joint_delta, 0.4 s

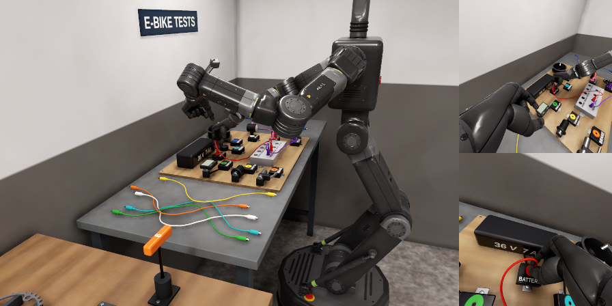R joints 59 2 -83 71 21 -69 98, 540 104 889, 8 28 -96, 97 -25 1, 0, tips 16 39 124, 17 54 125, 7 44 66, -10 42 59, -21 41 53. L joints 41 62 -15 77 107 -92 -13, 438 400 1112, -29 -49 -82, -87 50 1, 10, tips 15 -29 125, 15 -64 126, 6 -44 74, -10 -40 66, -21 -39 60. Torso joints 388. Base. Camera -69 1474 1421, 35 -87 -35, -93 -36 -2

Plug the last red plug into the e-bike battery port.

R502502504505508489493500t499501500i500499500m500499504r500499504l500499502 L499501501502501500501501t500500500i499500500m500500500l501500500 B500500500
